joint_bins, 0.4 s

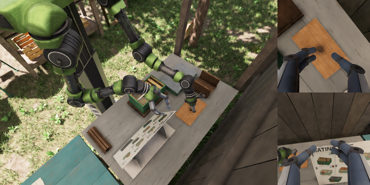R joints -15 -20 138 1 -53 113, 496 -194 323, 71 -41 -57, -50 -87 0, 36, tips 0 -27 146, 12 26 146, -12 26 147. L joints -20 26 59 25 -50 112, 674 6 87, 28 14 -95, 33 -94 -4, 39, tips 0 29 146, 12 -28 147, -12 -28 146. Torso joints 749. Base. Camera 521 -575 1090, -21 50 -84, 95 29 -6

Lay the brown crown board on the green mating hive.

128 128 128 128 128 128 73 128 128 128 128 128 128 128 128 128 130 128 125 130 130 124 80 128 128 128 128 128 128 128 128 128 128 128 128 128
